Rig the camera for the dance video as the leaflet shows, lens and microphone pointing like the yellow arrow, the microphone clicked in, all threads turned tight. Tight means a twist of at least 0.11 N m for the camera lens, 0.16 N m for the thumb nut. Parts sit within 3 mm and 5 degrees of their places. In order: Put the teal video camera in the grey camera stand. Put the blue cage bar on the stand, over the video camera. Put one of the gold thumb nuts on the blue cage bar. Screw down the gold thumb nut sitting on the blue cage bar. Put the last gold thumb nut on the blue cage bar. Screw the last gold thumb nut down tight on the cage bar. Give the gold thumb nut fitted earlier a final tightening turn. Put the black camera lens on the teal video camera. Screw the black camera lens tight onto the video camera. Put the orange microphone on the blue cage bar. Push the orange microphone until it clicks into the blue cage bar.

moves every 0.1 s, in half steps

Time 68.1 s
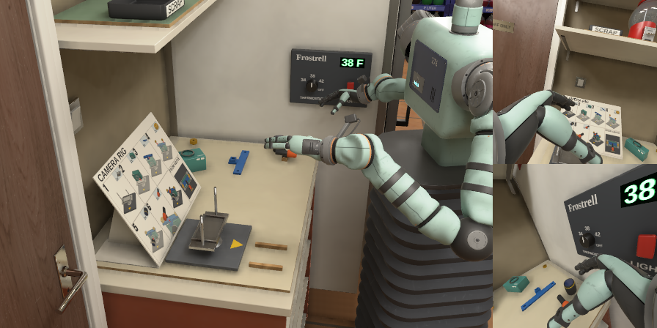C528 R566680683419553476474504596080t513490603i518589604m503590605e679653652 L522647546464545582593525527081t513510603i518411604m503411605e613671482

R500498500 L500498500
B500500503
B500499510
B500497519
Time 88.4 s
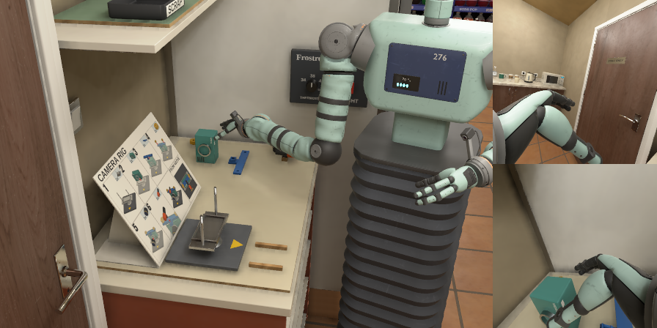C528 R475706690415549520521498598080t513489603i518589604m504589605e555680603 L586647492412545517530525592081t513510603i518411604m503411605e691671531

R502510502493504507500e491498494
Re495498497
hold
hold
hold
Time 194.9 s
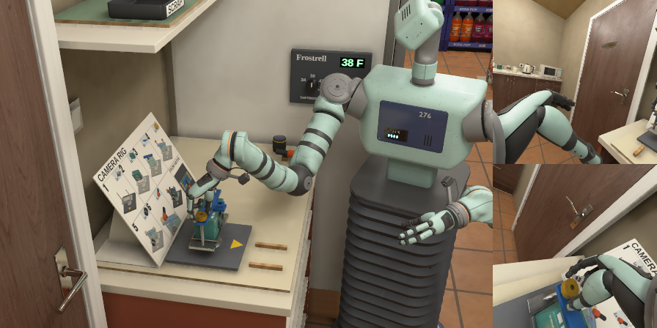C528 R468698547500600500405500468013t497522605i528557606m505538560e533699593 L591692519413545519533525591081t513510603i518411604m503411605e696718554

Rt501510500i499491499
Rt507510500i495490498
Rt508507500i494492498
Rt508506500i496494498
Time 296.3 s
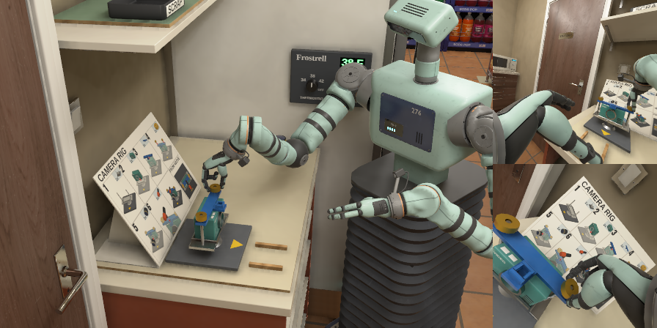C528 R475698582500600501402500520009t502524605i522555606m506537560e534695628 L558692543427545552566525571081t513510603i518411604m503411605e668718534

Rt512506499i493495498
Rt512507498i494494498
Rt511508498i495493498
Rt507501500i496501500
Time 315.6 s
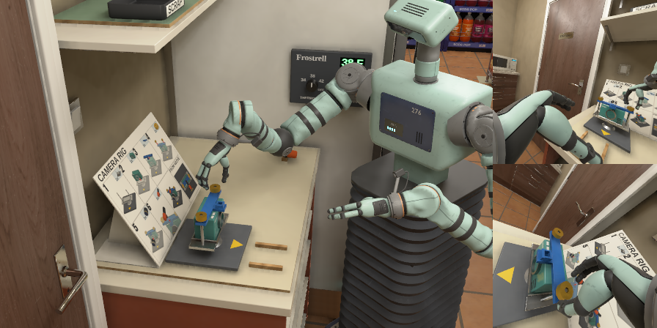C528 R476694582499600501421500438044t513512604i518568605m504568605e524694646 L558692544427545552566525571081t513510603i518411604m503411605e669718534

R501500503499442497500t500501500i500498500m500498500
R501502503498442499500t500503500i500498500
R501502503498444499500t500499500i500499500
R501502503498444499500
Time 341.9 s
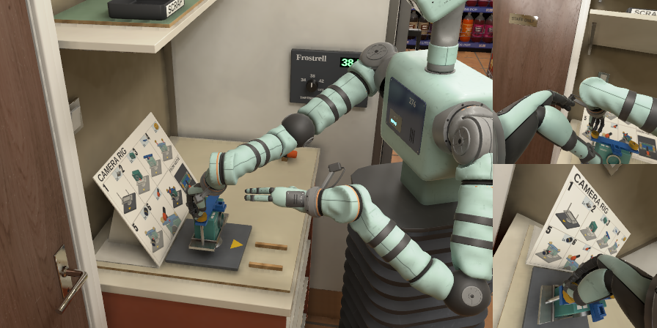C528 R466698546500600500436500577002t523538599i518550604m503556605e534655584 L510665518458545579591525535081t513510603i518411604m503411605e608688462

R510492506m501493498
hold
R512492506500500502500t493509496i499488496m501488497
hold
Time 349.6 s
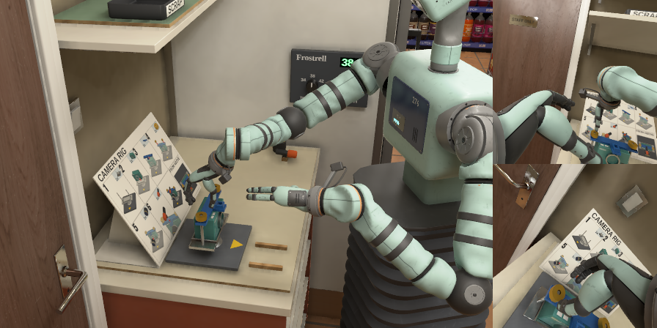C528 R469688547500600500407500536042t512512604i518567606m503566605e529658602 L511664518458544579590525535081t513510603i518411604m503411605e608687462

E420525
E391533
E375539
E374539
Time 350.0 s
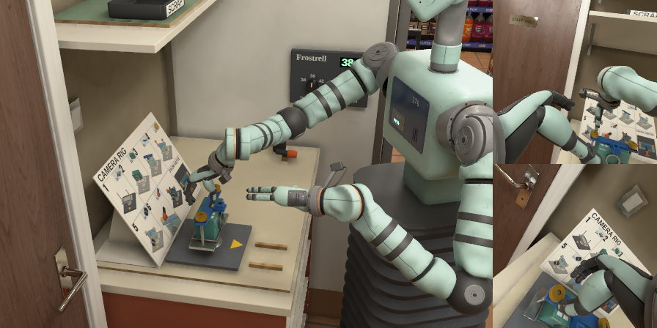C528 R469688547500600500407500536042t512512604i518567606m503566605e529658602 L511664518458544579590525535081t513510603i518411604m503411605e608687462

E388535
E417526
E452515
hold
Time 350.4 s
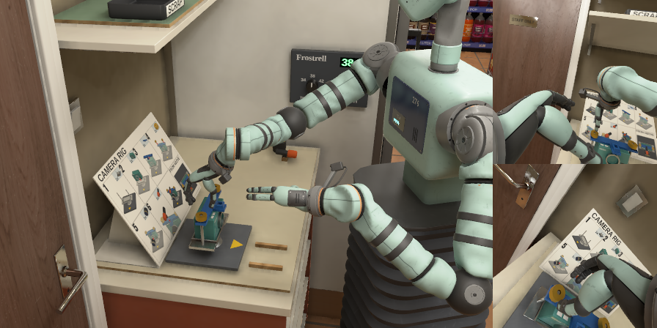C528 R469688547500600500407500536042t512512604i518567606m503566605e529658602 L511664518458544579590525535081t513510603i518411604m503411605e608687462

hold
hold
hold
hold
hold
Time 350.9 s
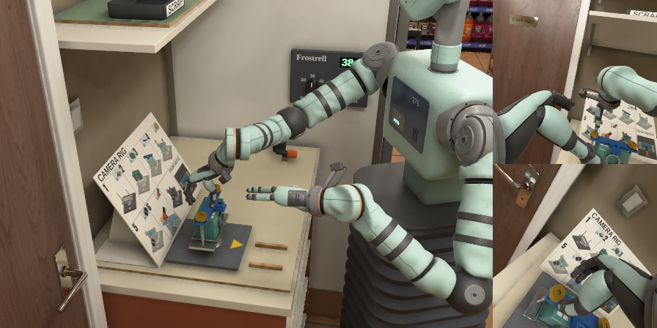C528 R469688547500600500407500536042t512512604i518567606m503566605e529658602 L511664518458544579590525535081t513510603i518411604m503411605e608687462

R511496527500502500500t500496500i500503500m501504500
R521496553500504500500t500491500i500509500m501510500
R531498579500506500500t500486500i500513500m500514500
R539500601500508500500m500511500
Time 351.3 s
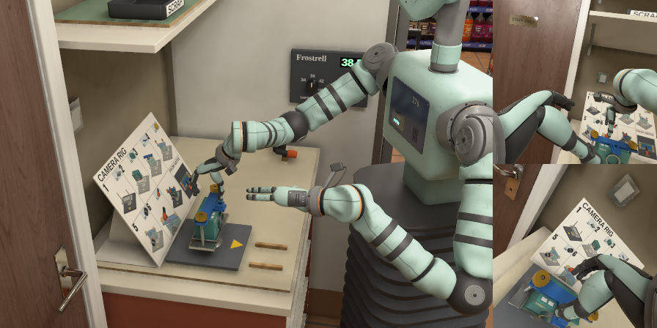C528 R473688560500600500408500539062t512503605i518577606m504577605e531664610 L511664518458544579590525535081t513510603i518411604m503411605e608687462

R543500612500508500500e535554580
R543500615500508500500e539548581
R544502616501508498500e545544578
R546502615501508498500e550536577
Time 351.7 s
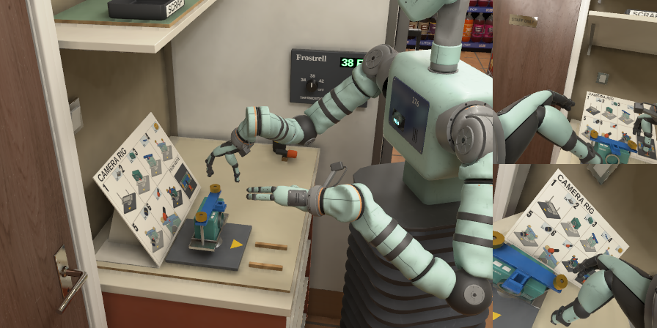C528 R483688585499600499410500544070t512498604i518580606m503581605e541676628 L511664519458544579590525535081t513510603i518411604m503411605e607688462

R544502614501508498500e555528578
R543504615501506498500e557520582
R544506616501506498500e559510589
R544506616501508498500e562500592
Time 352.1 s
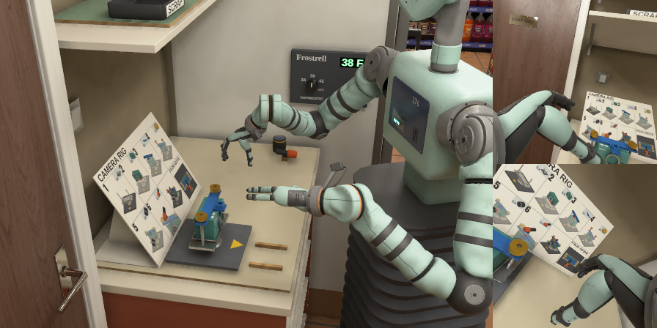C528 R492689610499600499413500549070t512498604i518580606m503581605e553680647 L511664519458544579590525535081t513510603i518411604m503411605e607688462

R543506615501506498500
R543508615501506498500
R544508614501506498500
R544510611501506498500
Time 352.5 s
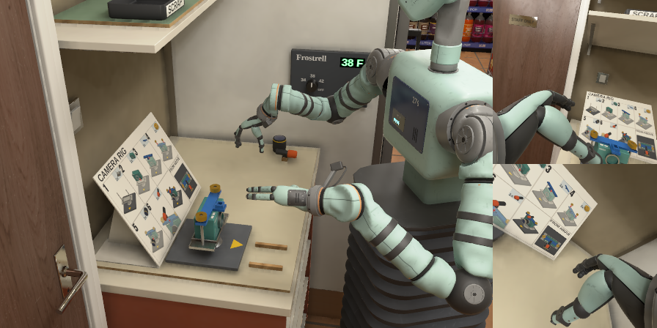C528 R501692635500600499415500552070t512498604i518580606m503581605e570676668 L511664519458545579590525535081t513510603i518411604m503411605e607687462

R544512611502506501500
R544512611502508501500
R544514611501508498500
R542518609501506498500
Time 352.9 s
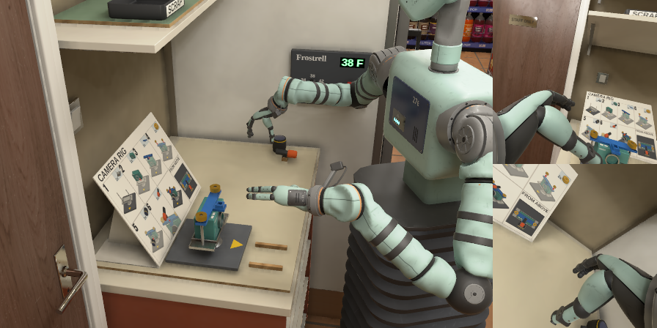C528 R510696660500600499418501557070t512498604i518580606m503581605e592669681 L511664519458545579590525535081t513510603i518411604m503411605e607687462

R542520609502506501500
R542522609502506501500
R542526607500508500500
R542530604500508500500
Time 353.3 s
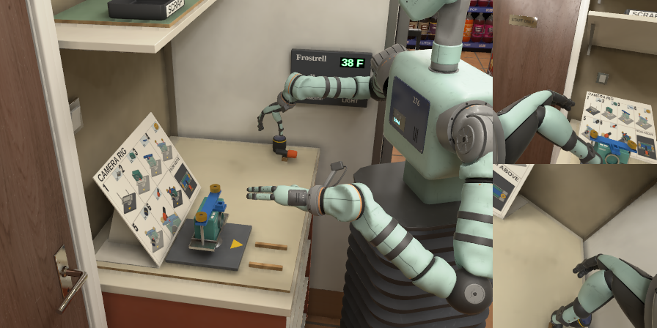C528 R520702684500600499420501561070t512498604i518580606m503581605e610663684 L511664519458545579590525535081t513510603i518411604m503411605e607687462

R539534601503508500500
R535538593503508500500
R530536577502506501500
R523530560502506501500
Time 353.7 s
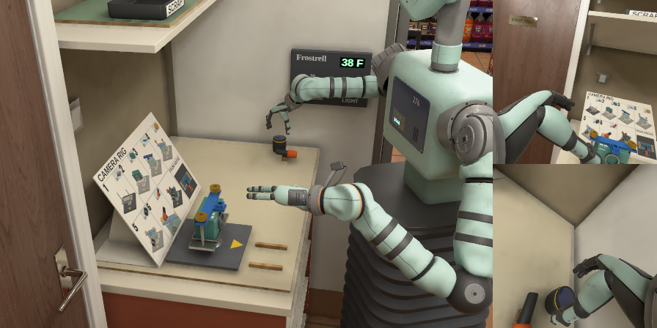C528 R527710704500600499423500564070t512498604i518580606m503581605e619662683 L511664519458545579590525535081t513510603i518411604m503411605e607688462

R517524542
R511514524
R505504509
R502498501
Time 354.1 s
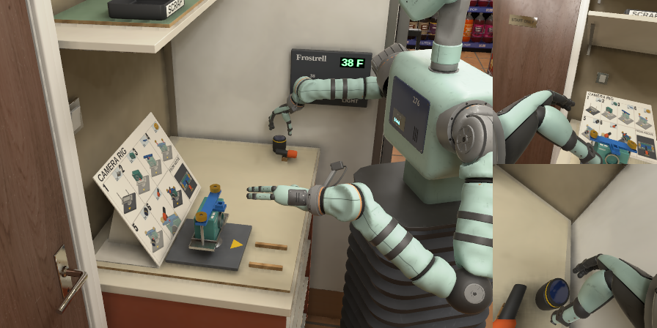C528 R529713709500600500424500565070t512498604i518580606m503581605e620662682 L511664519458545579590525535081t513510603i518411604m503411605e607688462

R501496498500502500500
hold
hold
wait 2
R498496496
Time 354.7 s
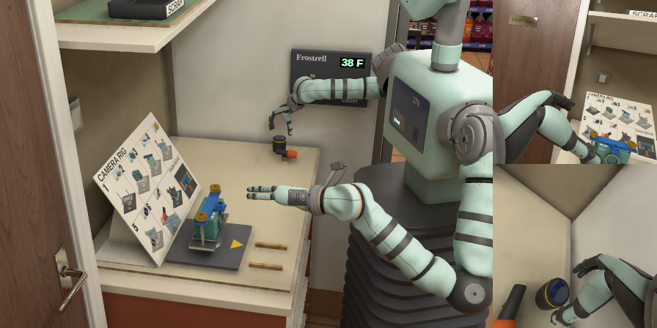C528 R529713709500600499425500566070t512498604i518580606m503581605e620662682 L511664519458545579590525535081t513510603i518411604m503411605e607688462

R497496495
hold
hold
R500512497
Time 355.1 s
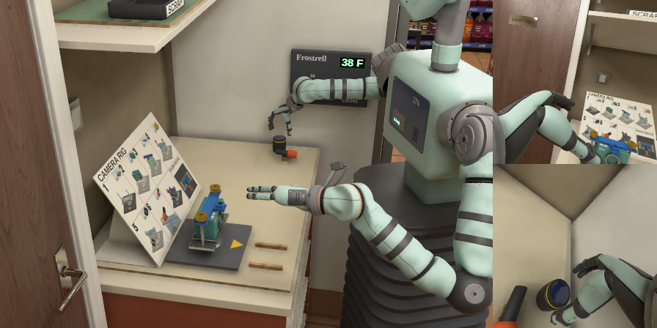C528 R528714709500600500425500566070t512498604i518580606m503581605e619662682 L511664519458545579590525535081t513510603i518411604m503411605e607688462

R499526494501500498500
R499530494
R500526497
R500524497
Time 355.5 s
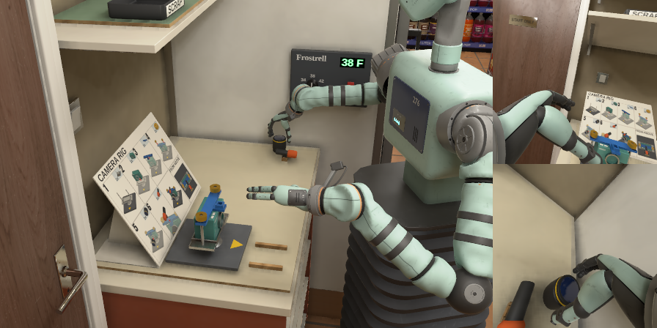C528 R528721708500600500425500566070t512498604i518580606m503581605e618666680 L511664519458545579590525535081t513510603i518411604m503411605e607688462

R501522498
R501520498
R501516498
hold
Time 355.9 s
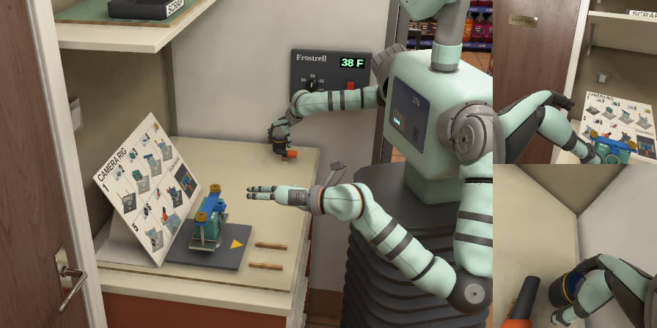C528 R528725708500600500425500566070t512498604i518580606m503581605e617668679 L511664519458545579590525535081t513510603i518411604m503411605e607688462

hold
R500496497
hold
Rt500504500i500499500m500497500
Rt500509500i500493500m500492500
Rt500513500i500490500m500488500
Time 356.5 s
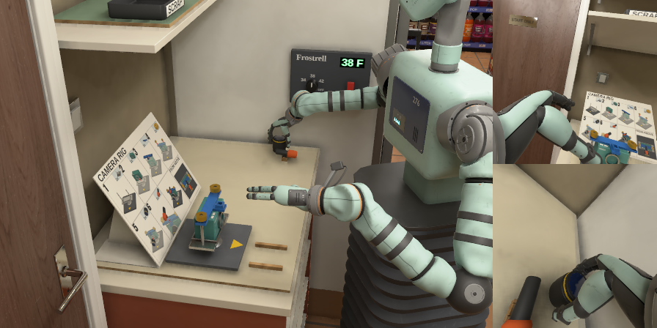C528 R528725708500600500425500566061t512503604i518576606m504576605e617668679 L511664519458545579590525535081t513510603i518411604m503411605e607688462

Rt500512500i500490500m500488500
Rt500512500i500490500m500488500
Rt500504500i500490500m500495500
Rt501505500i500498500m500498500
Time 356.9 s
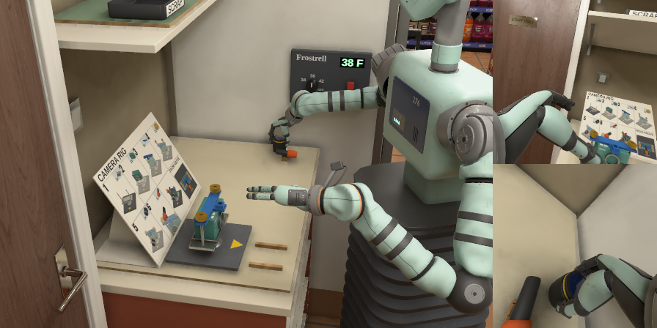C528 R528725708500600500425500566045t513510605i518567606m503567606e617668679 L511664519458545579590525535081t513510603i518411604m503411605e607688462

Rt501520496i499491498m500495498
Rt503533491i499484496m500491497
Rt503535489i499480495m500489496
R501494498t503535489i499477495m501485497
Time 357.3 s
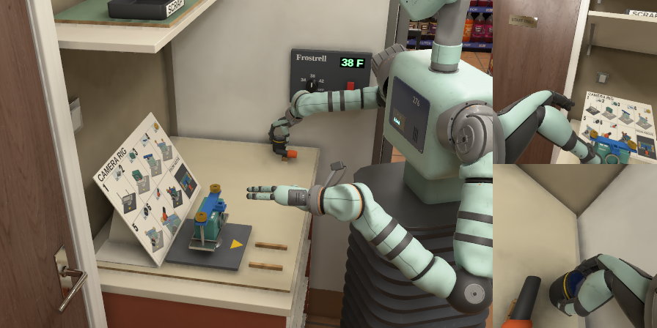C528 R528725708500600500425500566042t513513604i518568605m503568605e617668679 L511664519458545579590525535081t513510603i518411604m503411605e607688462

R501482498i499476494m501485496
R501466498t502534489
R501454498t501528492i500481496m501488497
R501446498t501527493i500483497
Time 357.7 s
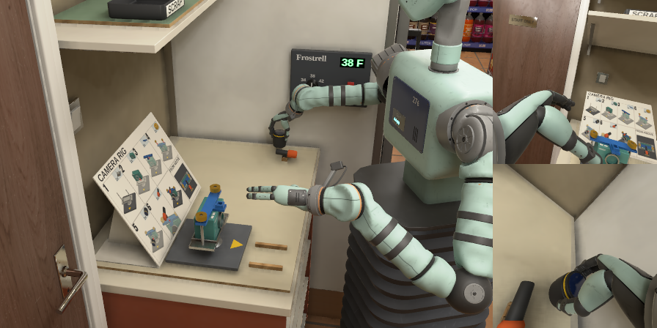C528 R528718708500600500425500566042t513513604i518567605m503567605e618666680 L511664519458545579590525535081t513510603i518411604m503411605e607688462

R500452497t501531491i499481496m501487497
R500466497t502534489i499478495m501486496
R501482498t502536488i499477495
R501492498
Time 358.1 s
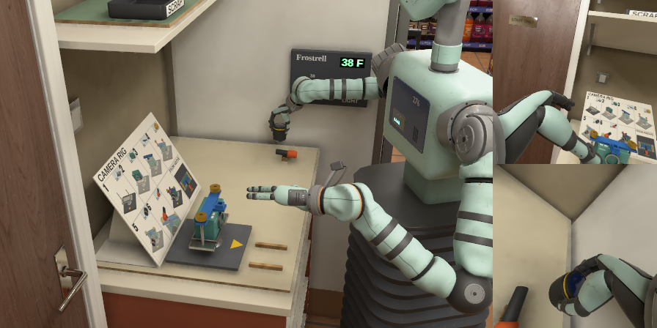C528 R528713708500600500425500566042t512513604i519567605m504567605e619663682 L511664519458545579590525535081t513510603i518411604m503411605e607688462

Rt503535488m500485496
hold
R499494494503498500500
R497488482511490496500
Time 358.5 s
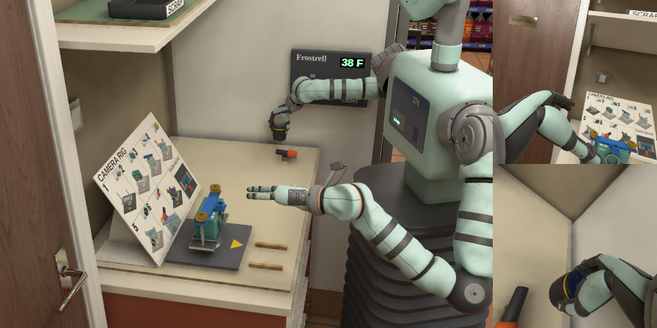C528 R528713708501600502424499565041t512513604i519567605m503567605e619663682 L511664519458545579590525535081t513510603i518411604m503411605e607688462

R493482464518480491500
R492478447527470486500
R488474433534464484500
R485474426535460482500
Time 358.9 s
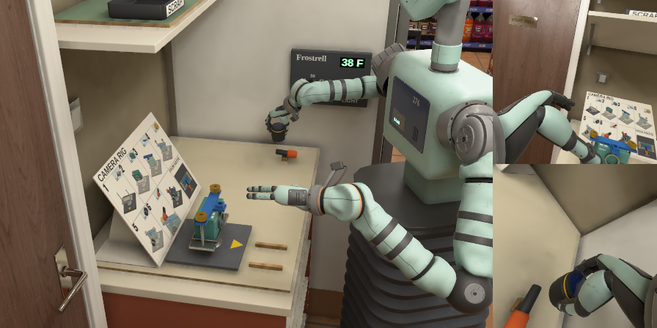C528 R526708696508596525410496544041t512513604i519567605m503567605e617661684 L511664519457545579590525535081t513510603i518411604m503411605e607687462

R485476421535460482500
R485476418535460482500
R484478415535460482500
R485482411535462482500
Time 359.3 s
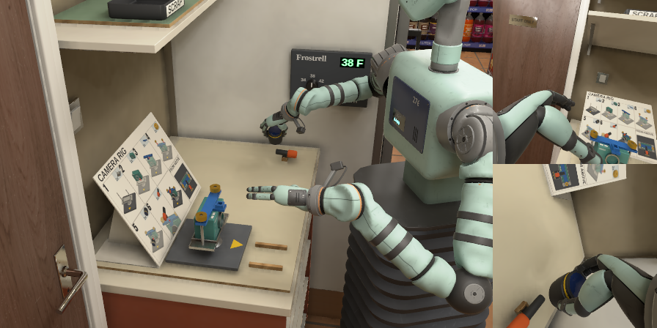C528 R522704679509584554401501514041t512513604i519567605m503567605e609661685 L511664519457545579590525535081t513510603i518411604m503411605e607688462

R486484406538462482500
R484486402538460482500
R484488402535460482500e431534477
R484490402534460481500e430540466
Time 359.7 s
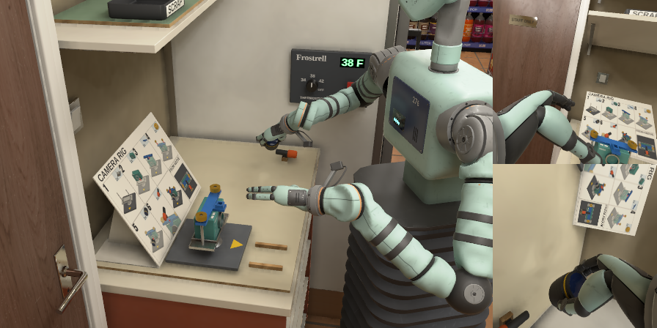C528 R518701659499564577402515486041t512513604i519567605m503567605e595668682 L511664519457545579590525535081t513510603i518411604m503411605e607688462

R484492399535462482500e431548454
R485492398535462482500e432546447
R485494398535460482500
R484498399535460482500
